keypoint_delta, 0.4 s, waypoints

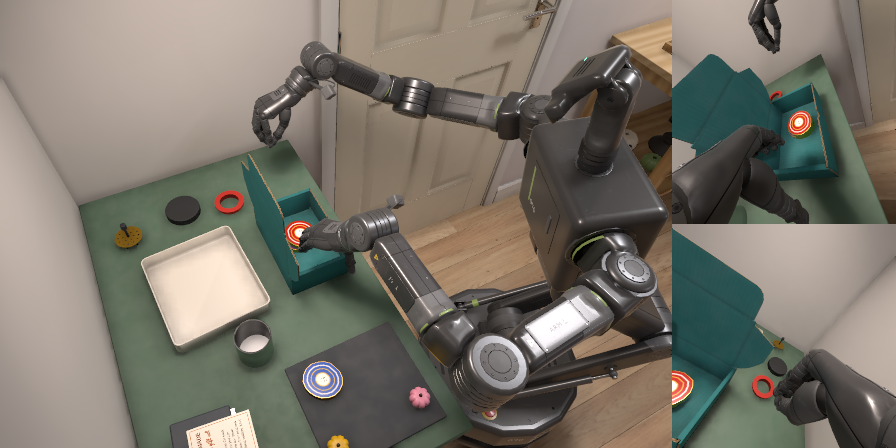R -144 838 919, -17 97 -20, -88 -24 -41, 0, tips 14 39 124, 21 49 125, 4 50 125, -12 51 122, -28 53 109. L 9 906 634, 0 100 0, 77 1 -64, 94, tips 15 7 124, 21 -101 125, 4 -101 125, -13 -102 121, -27 -100 105. Base. Camera 1817, 2 78 62, 100 -2 0

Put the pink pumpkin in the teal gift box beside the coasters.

R500500499500500501500500501t500504499i501502500m500499500r500500500l500501500 L583515368518499534487501463t500500500m500500500l500499500 B500500500
